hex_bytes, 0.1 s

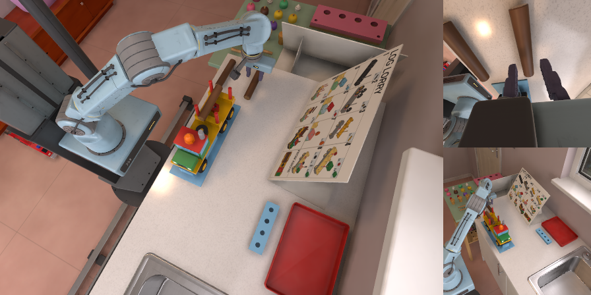R 59 702 572, -1 100 0, 91 1 -42, 35. Base. Camera 769, -6 92 38, 100 6 0

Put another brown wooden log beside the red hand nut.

7FB7FE823800800800841800800800
